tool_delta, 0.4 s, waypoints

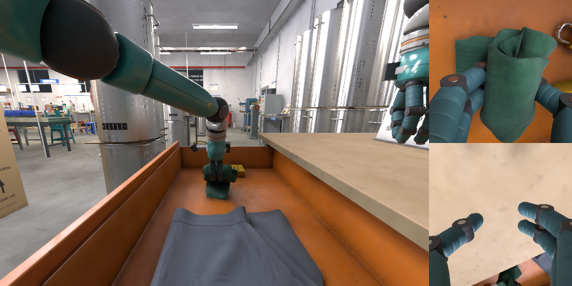R 373 45 308, 1 100 -1, -53 0 -85, 40, tips 0 -29 145, 12 28 146, -12 28 147. L 10 228 508, 2 97 25, 8 -25 96, 10, tips 0 27 144, 12 -1 146, -12 0 146. Base. Head 0 12. Camera 919, 0 21 98, 100 0 0

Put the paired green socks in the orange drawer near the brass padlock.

R500500500500500500499t500500500i500500500m500499500 L505514519492500500490t500487496i500509496m500511494 B500500500
